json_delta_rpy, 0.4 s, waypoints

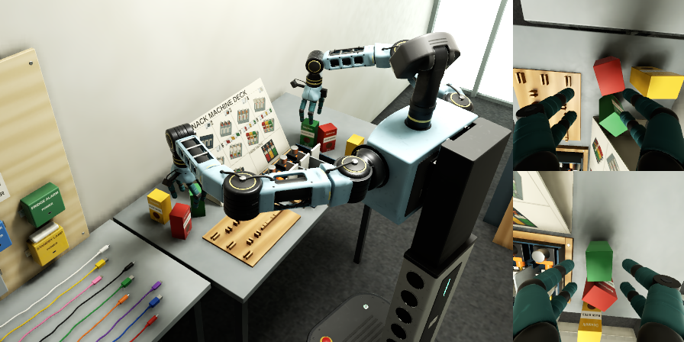R 585 -190 935, 1 0 -100, 35 -94 1, 63, tips 18 -40 131, 19 40 131, -19 40 131, -19 -40 131. L 502 443 947, 0 -3 -100, 96 27 -1, 64, tips 19 40 131, 19 -40 131, -19 -40 131, -19 40 131. Base. Camera -464 1039 1948, 58 -52 -63, -67 -75 1

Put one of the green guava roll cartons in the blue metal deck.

{"right": {"position": {"x": 0.0, "y": 0.1, "z": -0.1}, "rotation": {"roll": 0.1, "pitch": 0.0, "yaw": 0.0}, "thumb": {"thumb_x": 0.0, "thumb_y": -0.2, "thumb_z": 0.0}, "index": {"index_x": 0.0, "index_y": 0.7, "index_z": -0.2}, "middle": {"middle_x": 0.0, "middle_y": 0.4, "middle_z": 0.0}, "ring": {"ring_x": 0.0, "ring_y": -0.4, "ring_z": 0.0}}, "left": {"position": {"x": 10.4, "y": 32.9, "z": -13.6}, "rotation": {"roll": 1.4, "pitch": 0.2, "yaw": 16.4}, "thumb": {"thumb_x": 0.0, "thumb_y": 0.2, "thumb_z": 0.0}, "index": {"index_x": 0.0, "index_y": -0.3, "index_z": 0.0}, "middle": {"middle_x": 0.0, "middle_y": -0.8, "middle_z": -0.1}, "ring": {"ring_x": 0.0, "ring_y": -0.3, "ring_z": -0.3}}, "base": {"forward": 0.1, "left": 0.0, "turn_left": 0.0}}
